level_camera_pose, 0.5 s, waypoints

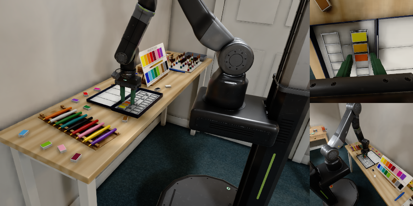R -94 468 942, -1 100 0, -90 0 44, 41. Base. Camera 497, 3 45 89, 100 -7 0
R477617486499600500410500544041 B500500500

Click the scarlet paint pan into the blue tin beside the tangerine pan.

R467607489500600500418500557048
